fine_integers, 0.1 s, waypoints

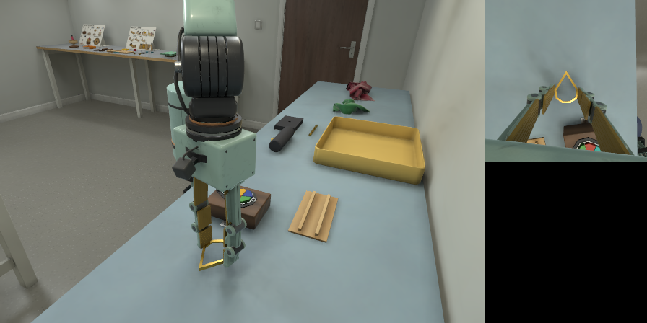R 531 -759 50, 0 -1 -100, -96 29 -1, 62. Camera 759 -1137 462, -38 81 -46, 90 43 2
53092,-75882,5025,18730,-25181,161,6245

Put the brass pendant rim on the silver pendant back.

51807,-69062,8671,11365,-29313,54,5887
